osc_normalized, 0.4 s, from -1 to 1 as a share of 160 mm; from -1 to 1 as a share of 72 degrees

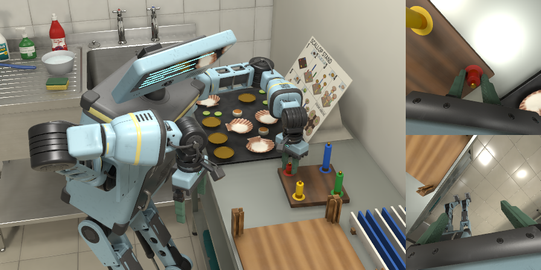R 333 -275 1190, 0 0 -100, 0 -100 0, 110. L 438 292 943, 0 -1 -100, -91 41 0, 32. Base. Camera 807 -1209 2092, -35 76 -55, 91 42 -1

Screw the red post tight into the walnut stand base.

[0.000, 0.000, 0.000, 0.000, 0.000, 0.000, -1.00, 0.000, -0.003, 0.000, 0.000, 0.001, 0.004, 0.77, 0.000, 0.000, 0.000]
